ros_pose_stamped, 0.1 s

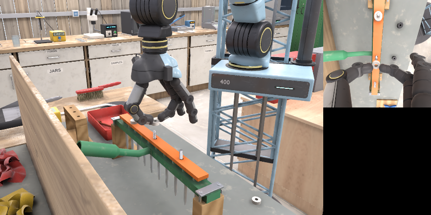R 598 -141 199, 0 0 -100, -82 57 0, 14, tips 0 -22 158, 30 97 176, 0 15 160, -30 94 176. Camera 1210 144 495, -85 -38 -36, -40 92 -1
pose: {position: {x: 0.5979, y: -0.1413, z: 0.1993}, orientation: {x: -0.463, y: 0.887, z: 0.002, w: 0.001}}
gripper: {position: 0.0140}
thumb: {thumb_x: 0.0000, thumb_y: -0.0223, thumb_z: 0.1580}
index: {index_x: 0.0303, index_y: 0.0974, index_z: 0.1756}
middle: {middle_x: 0.0000, middle_y: 0.0150, middle_z: 0.1604}
ring: {ring_x: -0.0303, ring_y: 0.0939, ring_z: 0.1760}

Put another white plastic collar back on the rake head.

pose: {position: {x: 0.5982, y: -0.1418, z: 0.1971}, orientation: {x: -0.462, y: 0.887, z: 0.001, w: 0.001}}
gripper: {position: 0.0000}
thumb: {thumb_x: 0.0000, thumb_y: -0.0176, thumb_z: 0.1554}
index: {index_x: 0.0303, index_y: 0.0976, index_z: 0.1755}
middle: {middle_x: 0.0000, middle_y: 0.0078, middle_z: 0.1570}
ring: {ring_x: -0.0303, ring_y: 0.0940, ring_z: 0.1759}
